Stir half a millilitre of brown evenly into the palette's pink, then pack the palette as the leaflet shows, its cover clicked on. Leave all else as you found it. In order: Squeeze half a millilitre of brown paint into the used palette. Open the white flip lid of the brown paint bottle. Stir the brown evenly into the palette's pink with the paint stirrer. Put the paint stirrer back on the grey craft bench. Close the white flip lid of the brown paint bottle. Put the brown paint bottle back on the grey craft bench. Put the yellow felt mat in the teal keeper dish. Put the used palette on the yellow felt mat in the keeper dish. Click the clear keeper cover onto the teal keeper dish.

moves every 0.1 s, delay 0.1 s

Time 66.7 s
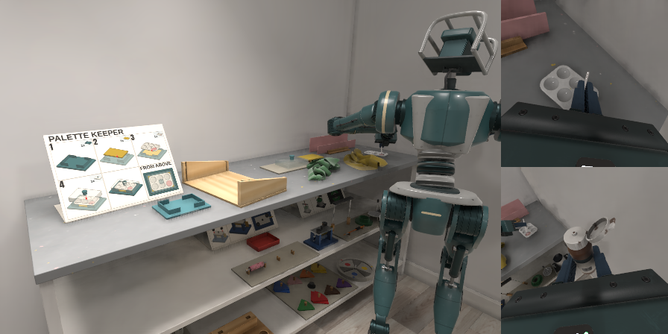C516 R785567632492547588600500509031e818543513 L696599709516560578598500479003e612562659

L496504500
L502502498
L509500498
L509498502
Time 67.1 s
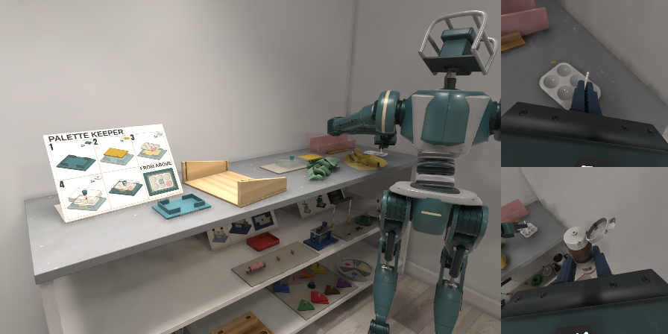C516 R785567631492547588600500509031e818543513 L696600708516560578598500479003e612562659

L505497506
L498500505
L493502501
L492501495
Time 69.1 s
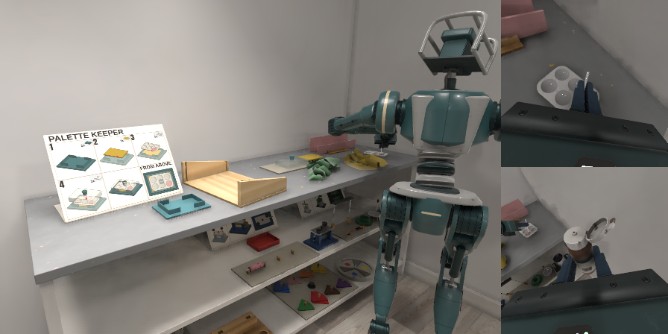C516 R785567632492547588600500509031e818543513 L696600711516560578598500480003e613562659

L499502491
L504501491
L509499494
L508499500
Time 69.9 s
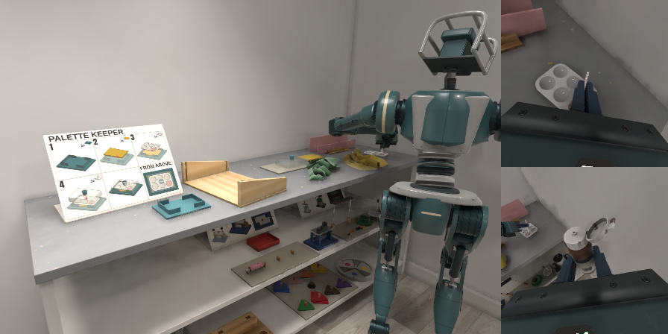C516 R785567632492547588600500509031e818543513 L697600709516560578598500480003e614563659

L494498492
L500498493
L506500497
L506501504
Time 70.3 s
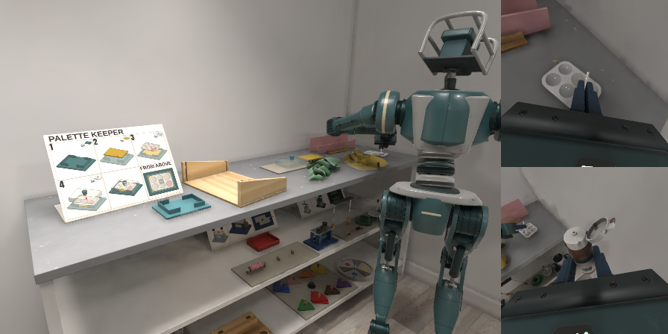C516 R785567631492547588600500509031e818543513 L695600707517560578598500479003e611562658

L502502510
L496500510
L492498506
L493498500
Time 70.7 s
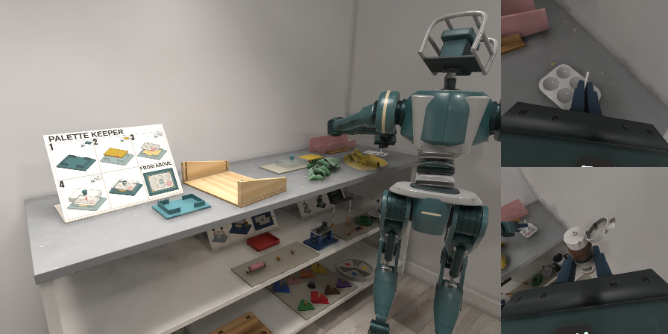C516 R785567632492547588600500509031e818543513 L695600710516560578598500480003e612563659

L497500494
L505502494
L510502497e512501505
L511500503
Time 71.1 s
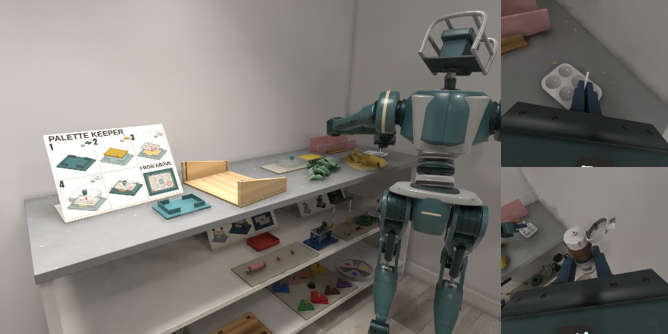C516 R785567631492547588600500509031e818543513 L696600708516560578598500479003e611563658

L507497508
L500499506
L494501502
L493502495
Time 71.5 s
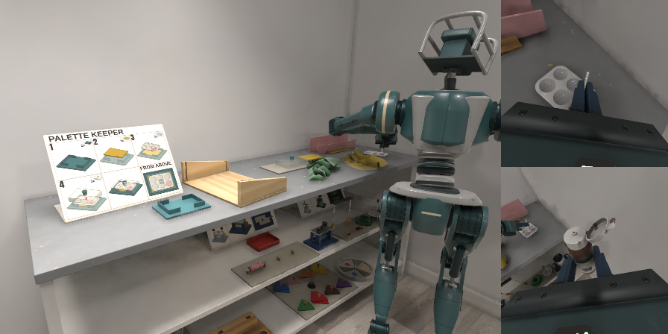C516 R785567632492547588600500509031e818543513 L697600710516560578598500480003e614562660

L496501490
L502499490
L507498494
L506499501
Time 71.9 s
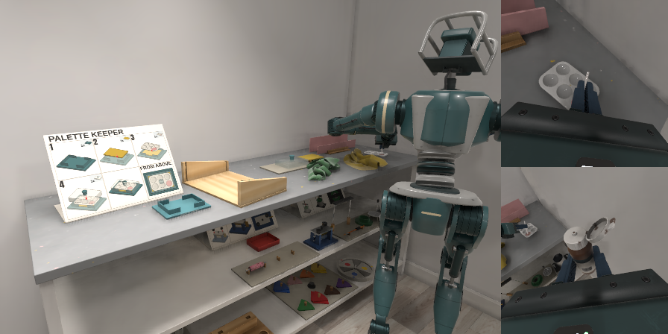C516 R785567631492547588600500509031e818543513 L697600707516560578598500479003e612562659

L502501506
L495502507
L489501504
L489499498
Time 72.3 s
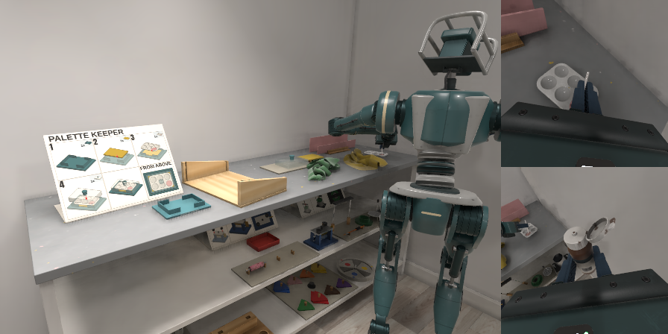C516 R785567632492547588600500509031e818543513 L696600709516560578598500480003e613563659

L494498493
L502499494
L507501499
L508502506
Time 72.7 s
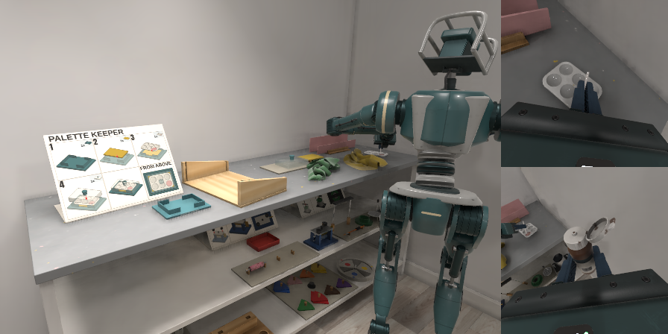C516 R785567631492547588600500509031e818543513 L695600707517560578598500479003e611562658

L504501511
L498498510
L494497505
L495500498
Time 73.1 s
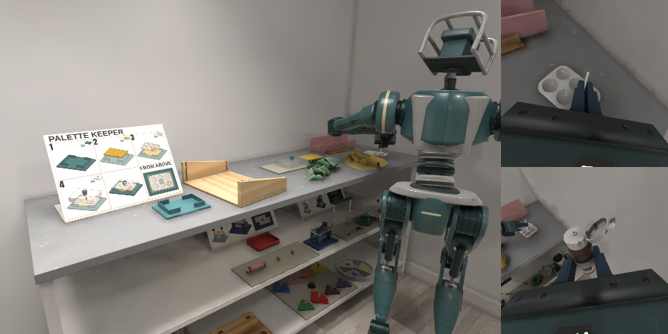C516 R785567632492547588600500509031e818543513 L696600711516560578598500479003e613563659

L499502493
L505502492
L510500494e510501504
L510499501
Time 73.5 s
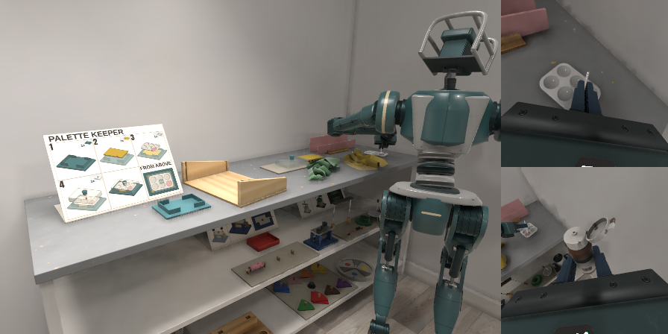C516 R785567631492547588600500509031e818543513 L696600708516560578598500479003e612563658

L506498506
L497501505
L491502501
L491501495
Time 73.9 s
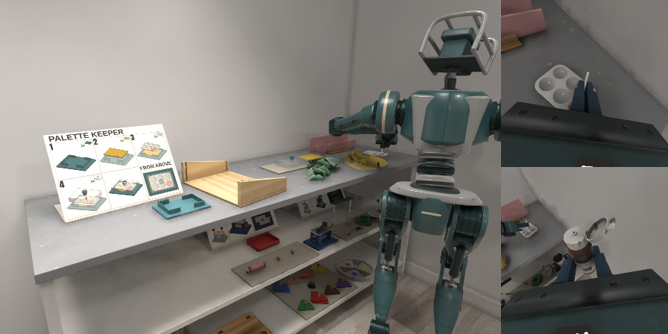C516 R785567632492547588600500509031e818543513 L697600710516560578598500480003e614563660

L495499490
L501498491
L505498495
L505499498
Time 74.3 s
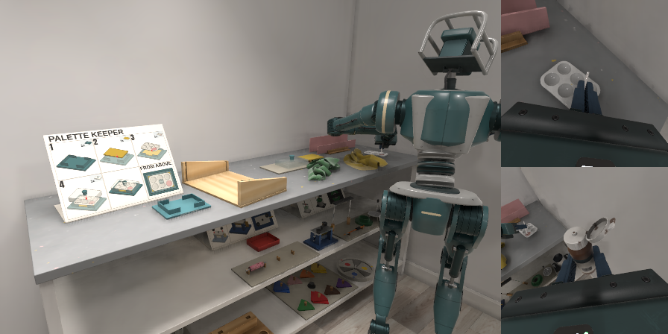C516 R785567631492547588600500509031e818543513 L696600706516560578598500479003e612562658

hold
hold
hold
L501501505
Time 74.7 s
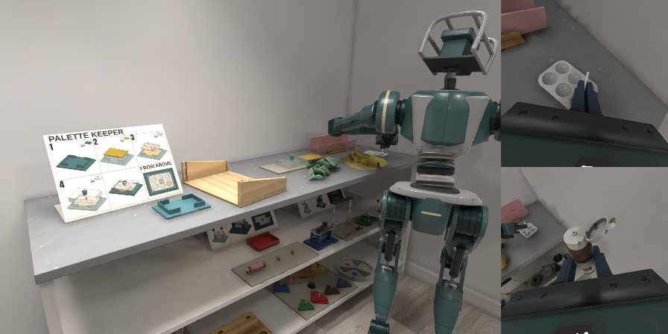C516 R785567631492547588600500509031e818543513 L697600706516560578598500479003e613563659

L500503509
L495501509
L490499506
L491498499
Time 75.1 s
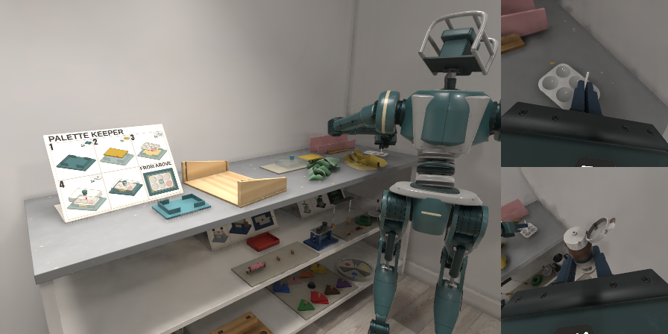C516 R785567632492547588600500509031e818543513 L696600709516560578598500480003e613563659

L496499494
L503501495
L509503499
L510501505
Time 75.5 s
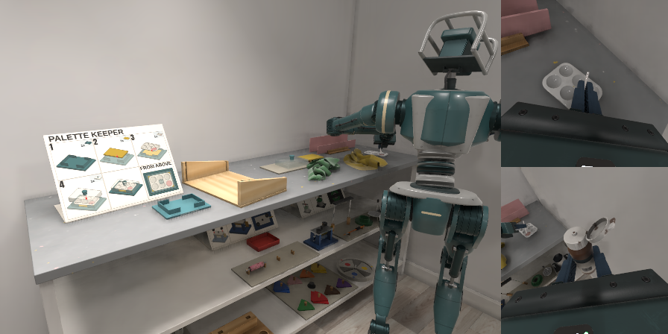C516 R785567631492547588600500509031e818543513 L695600708516560578598500479003e611562658

L506498509
L500498508
L494499504
L494501496e494496499
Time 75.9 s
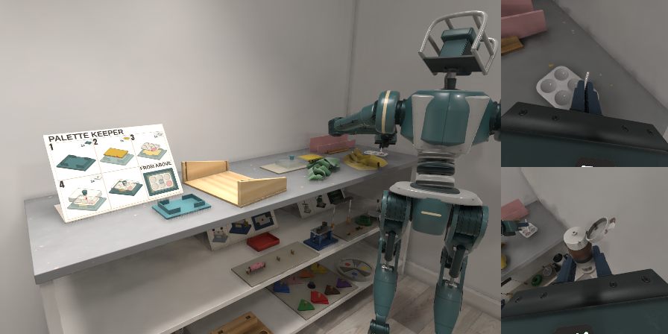C516 R785567632492547588600500509031e818543513 L697600711516560578598500480003e614563659

L498502490e498498500
L504500491
L509499494
L508499500
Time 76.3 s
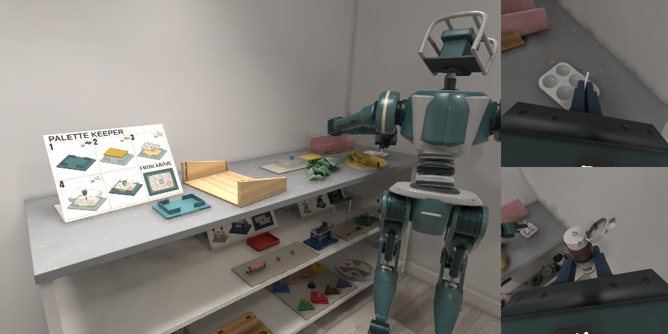C516 R785567631492547588600500509031e818543513 L697600708517560578598500479003e612562659

L503500505
L496501505
L490502502
L489500496
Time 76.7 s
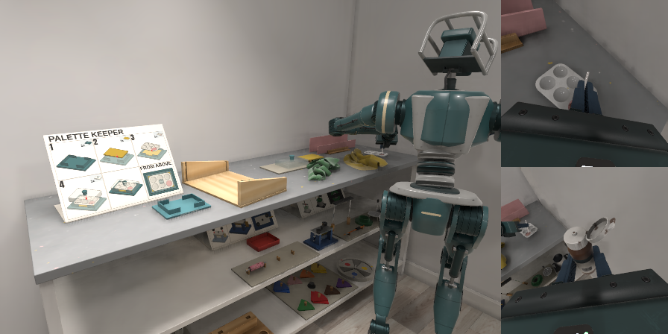C516 R785567632492547588600500509031e818543513 L697600709516560578598500480003e614563659

L494498492
L501498493
L506500497
L506502505
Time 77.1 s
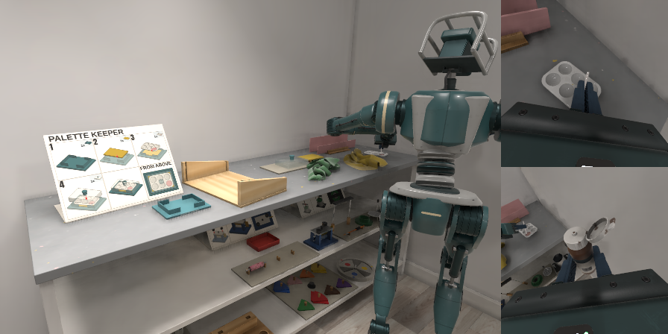C516 R785567631492547588600500509031e818543513 L695600706517560578598500479003e611562658

L502502511
L497499510
L492497506
L493498500
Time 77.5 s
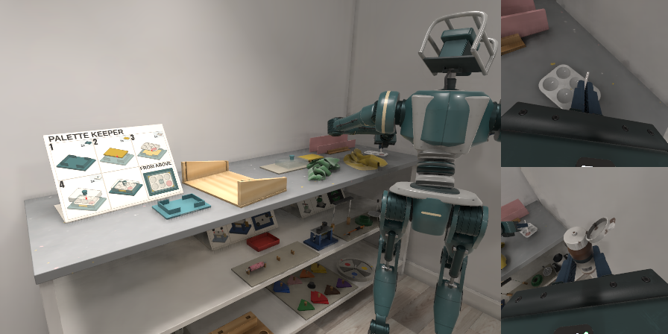C516 R785567632492547588600500509031e818543513 L696600710516560578598500479003e612563659

L497501494
L505502494
L511502497
L511500503
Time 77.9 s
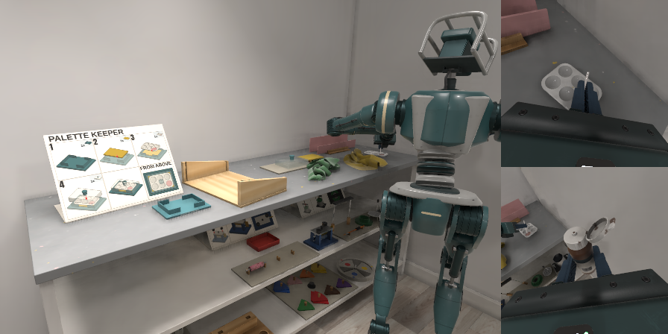C516 R785567631492547588600500509031e818543513 L696600708516560578598500479003e611563658

L506498507e507497504
L499499506
L493501502
L493502495
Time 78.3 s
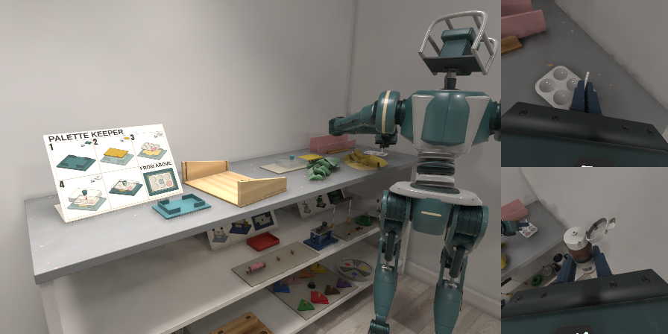C516 R785567631492547588600500509031e818543513 L697600710516560578598500480003e614562660

L496501489
L502499489
L507498494
L506499502
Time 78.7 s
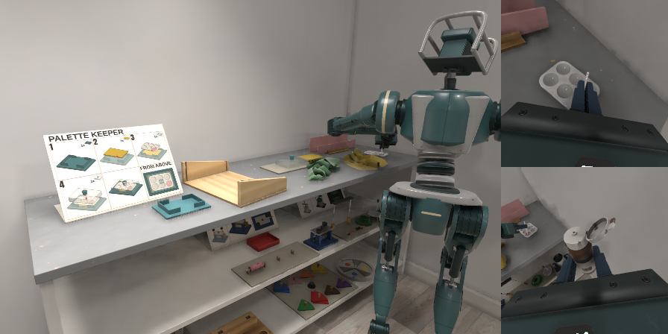C516 R785567631492547588600500509031e818543513 L697600707516560578598500479003e612563659

L502501507
L495502507
L490501504
L490499498
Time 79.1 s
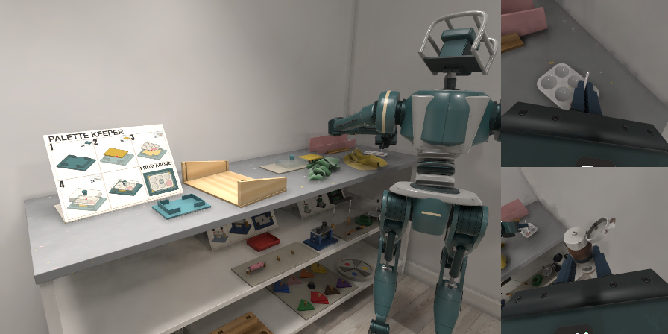C516 R785567632492547588600500509031e818543513 L696600709516560578598500480003e613563659

L494497493
L501499495
L507502499
L508502505
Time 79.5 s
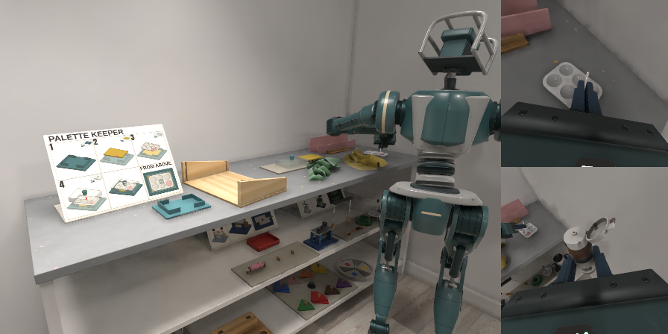C516 R785567631492547588600500509031e818543513 L695600707516560578598500479003e611562658

L505500510
L499498510
L494498506
L494500498
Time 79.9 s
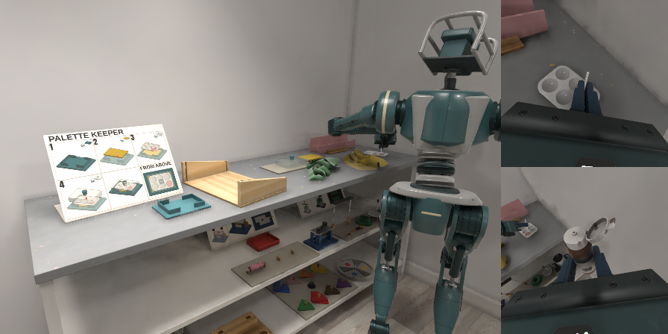C516 R785567632492547588600500509031e818543513 L696600711516560578598500479003e613563659

L498502492
L505502492
L511500495e510500505
L510499501e510499505
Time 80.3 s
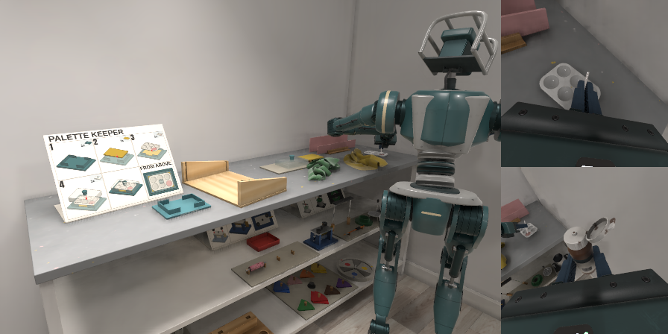C516 R785567631492547588600500509031e818543513 L696600708516560578598500479003e612563658

L505498505
L497500505
L491502501
L491501495
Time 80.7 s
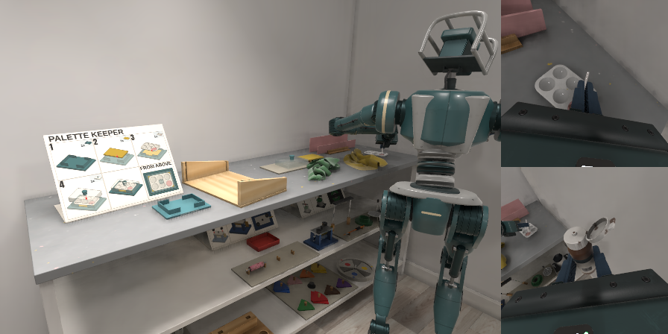C516 R785567632492547588600500509031e818543513 L697600710516560578598500480003e614563660

L494499490
L501498491
L505499496
L505501503
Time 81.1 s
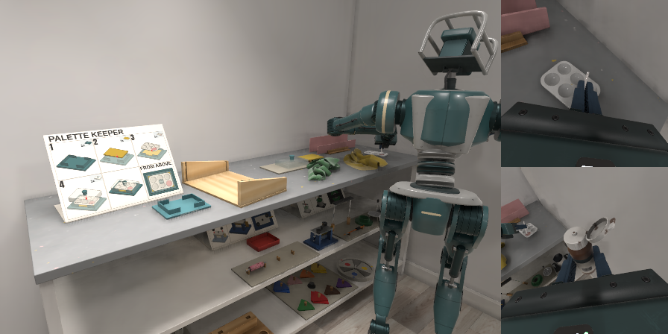C516 R785567631492547588600500509031e818543513 L696600706517560578598500479003e612562658

L502502509
L496501509
L491498506
L491498499
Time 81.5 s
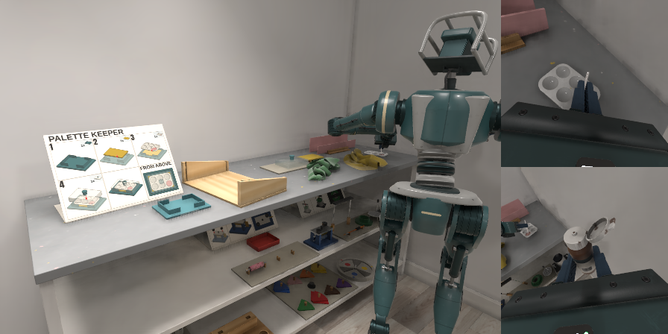C516 R785567632492547588600500509031e818543513 L696600709516560578598500480003e613563659

L496499494
L503501495
L509503499
L510501504
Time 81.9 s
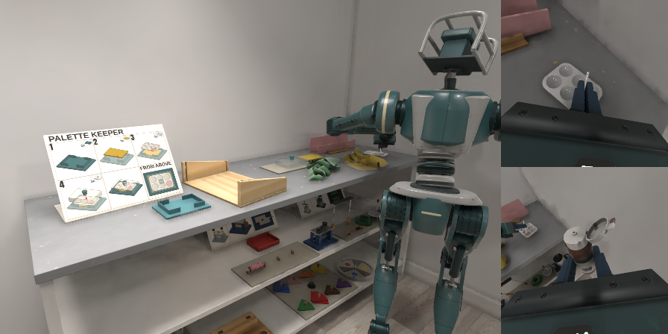C516 R785567631492547588600500509031e818543513 L695600708516560578598500479003e611562658

L507498509
L501497506
L497498501
hold
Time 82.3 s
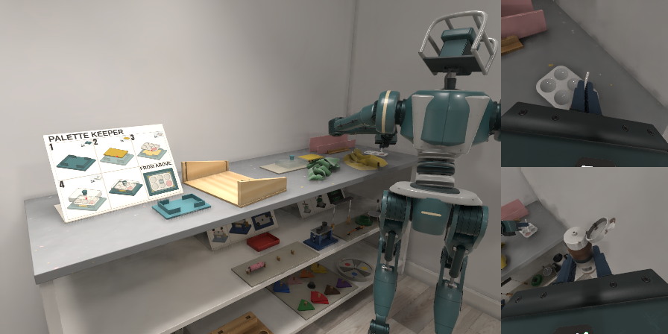C516 R785567632492547588600500509031e818543513 L697600710516560578598500479003e614563659

L499500499
hold
hold
hold
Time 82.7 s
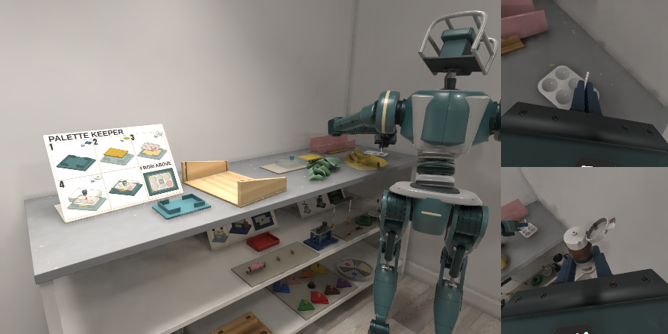C516 R785567631492547588600500509031e818543513 L696600710516560578598500479003e613563659

hold
hold
L496501494
L494502489
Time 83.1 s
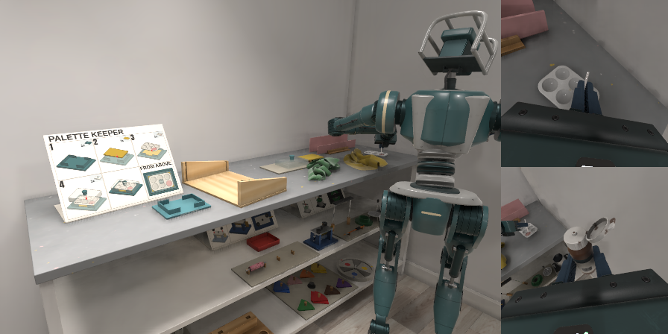C516 R785567631492547588600500509031e818543513 L696600710516560578598500479003e613563659

L501502496e501499501
L508501507e509499505
L501500504
L491500496
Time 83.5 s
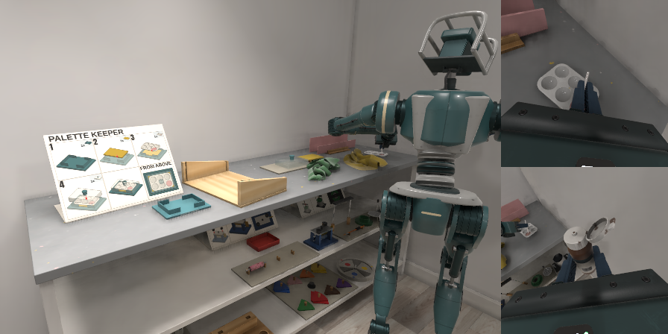C516 R785567632492547588600500509031e818543513 L697600709516560578598500480003e613562659

L496500499
L507500506
L504500502
L493500494
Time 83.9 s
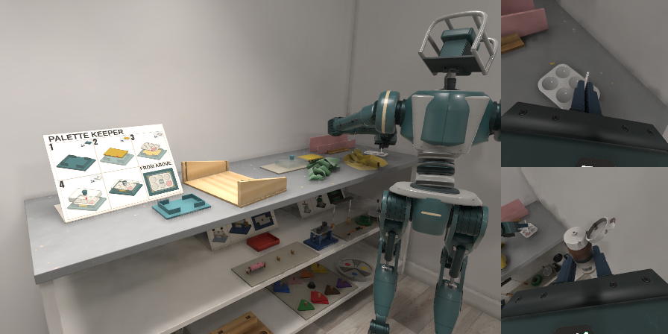C516 R786567632492547588600500509031e818543513 L697600710516560578598500479003e613562659

L498500496
L509500503
L505500500
L494499492
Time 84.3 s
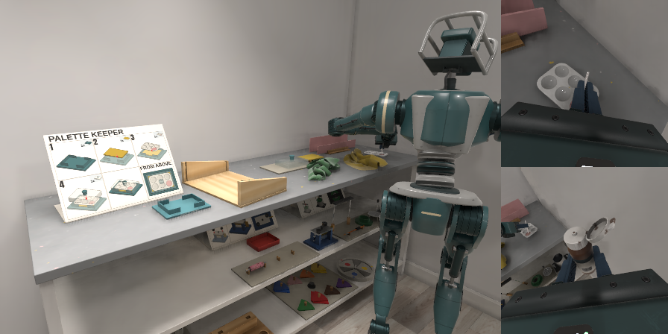C516 R786567632492547588600500509031e818543513 L697600709516560578598500479003e613563659

L498499496
L508500504
L503501502
L492500495
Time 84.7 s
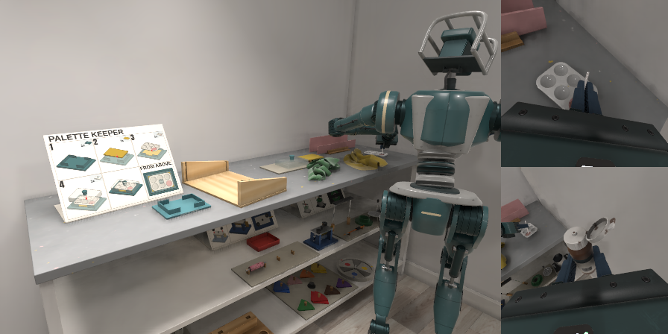C516 R786567632492547588600500509031e818543513 L698600708516560578598500479003e614563659

L497499499
L507500507
L501501504e502497502
L490500496
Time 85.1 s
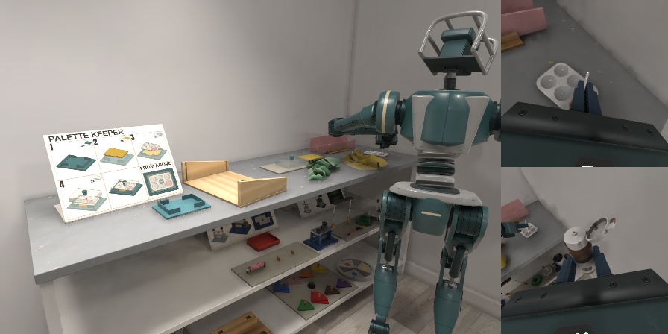C516 R786567632492547588600500509031e818543513 L698600709516560578598500479003e614564659

L495499500
L506501508
L503500503
L492499495
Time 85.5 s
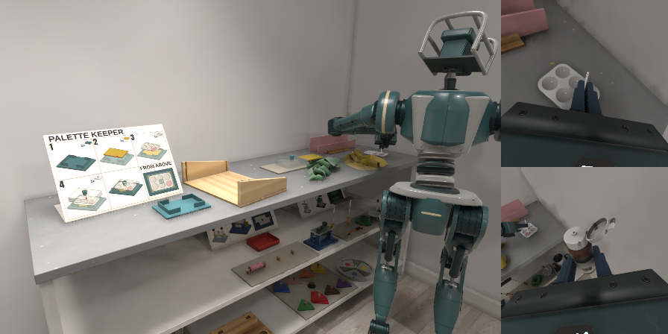C516 R786567632492547588600500509031e818543513 L697600710516560578598500480003e613563659

L497500498
L508500505
L505500500
L494500492
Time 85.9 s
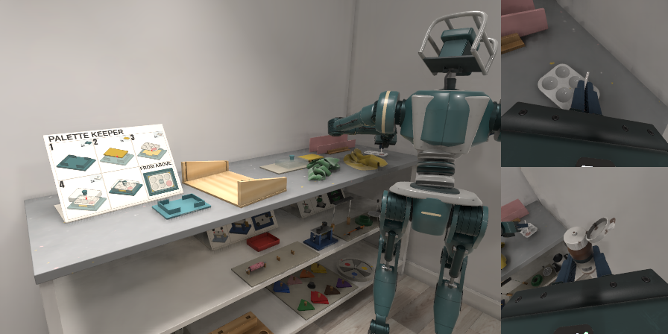C516 R786567632492547588600500509031e818543513 L697600709516560578598500479003e613563659

L499500496
L509500504
L504500500
L493500493
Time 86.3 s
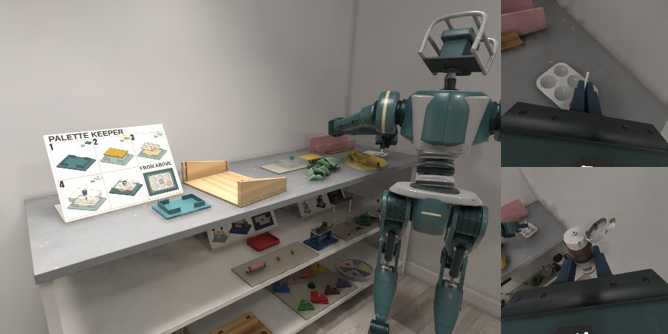C516 R786567632492547588600500509031e818543513 L698600708516560578598500479003e614563659

L497500497
L507500506
L502500503e503497502
L492500496
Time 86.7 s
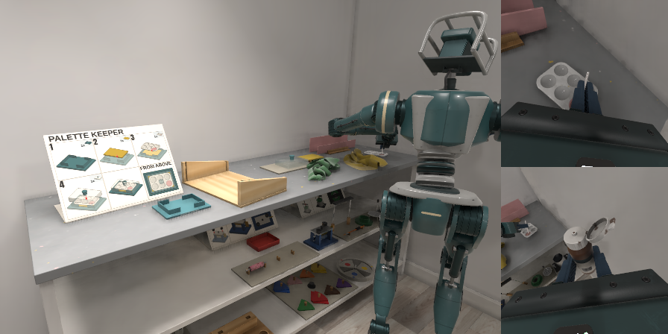C516 R786567632492547588600500509031e818543513 L698600708516560578598500480003e614564659

L496499500
L506501508
L501500504
L491500496
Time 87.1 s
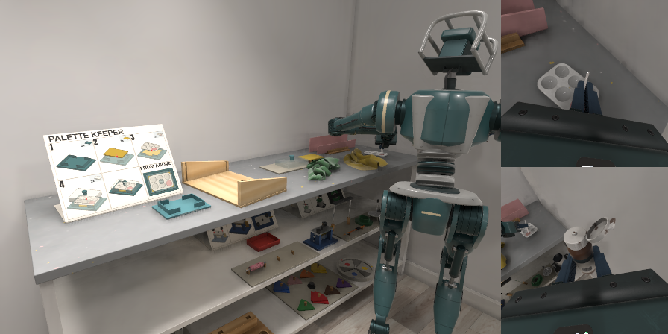C516 R786567632492547588600500509031e818543513 L697600709516560578598500480003e613563659

L496500500
L507500507
L503500501
L493499493
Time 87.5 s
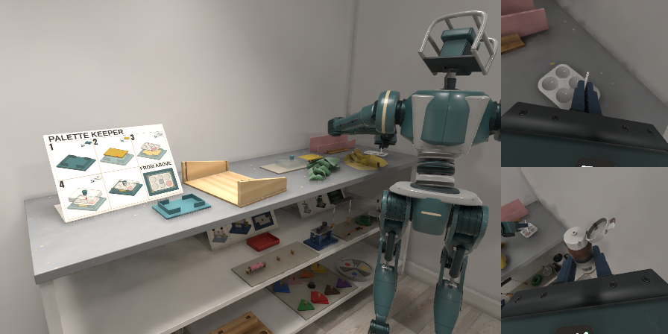C516 R786567632492547588600500509031e818543513 L697600710516560578598500479003e613563659

L499499497
L509500504
L504501499
L494500492
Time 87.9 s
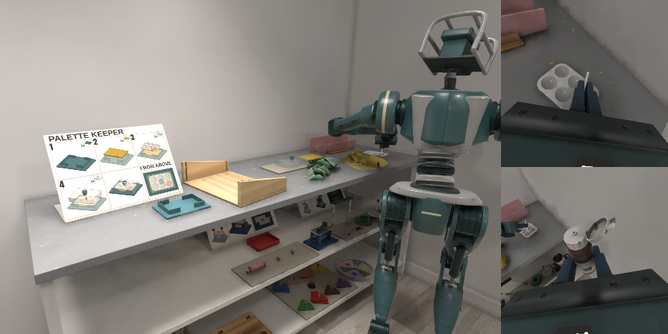C516 R786567632492547588600500509031e818543513 L697600709516560578598500479003e613563659

L499500496
L508500504
L503500501e504497503
L492500495
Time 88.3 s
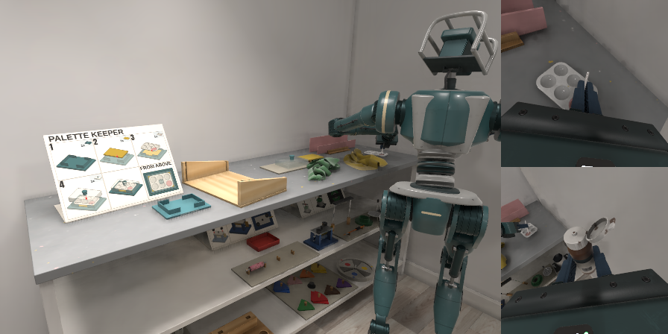C516 R786567632492547588600500509031e818543513 L698600708516560578598500479003e614564659

L496500500
L506501507
L502500504
L491500496
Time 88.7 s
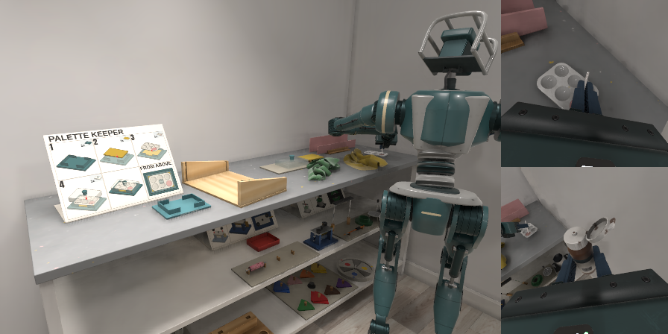C516 R785567632492547588600500509031e818543513 L697600709516560578598500479003e613563659

L495500500
L506500507
L503500503
L493499495
